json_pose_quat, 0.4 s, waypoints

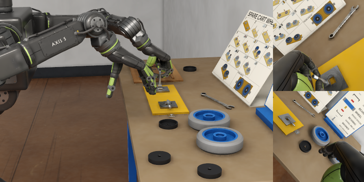R 418 -376 128, 0 -1 -100, 97 25 0, 96, tips 15 -12 123, 21 106 124, 4 106 125, -13 107 122, -28 104 102. L 562 29 41, 2 2 -100, -100 -4 -2, 0, tips 18 -35 106, 19 -54 108, 7 -44 66, -10 -42 59, -21 -41 53. Base. Camera 336 -1546 508, 8 95 -31, 100 -9 -2
{"right": {"position": [0.418, -0.376, 0.128], "rotation": [0.002, 0.611, 0.792, -0.004], "gripper": 0.096, "thumb": [0.015, -0.012, 0.123], "index": [0.021, 0.106, 0.124], "middle": [0.004, 0.106, 0.125], "ring": [-0.013, 0.107, 0.122], "little": [-0.028, 0.104, 0.102]}, "left": {"position": [0.562, 0.029, 0.041], "rotation": [0.013, -0.722, 0.692, 0.000], "gripper": 0.000, "thumb": [0.018, -0.035, 0.106], "index": [0.019, -0.054, 0.108], "middle": [0.007, -0.044, 0.066], "ring": [-0.010, -0.042, 0.059], "little": [-0.021, -0.041, 0.053]}, "base": [0.000, 0.000, 0.000]}

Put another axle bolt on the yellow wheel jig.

{"left": {"position": [0.564, 0.017, 0.029], "rotation": [0.018, -0.725, 0.689, -0.003], "gripper": 0.001, "thumb": [0.017, -0.038, 0.105], "index": [0.019, -0.051, 0.106], "ring": [-0.010, -0.042, 0.058]}}
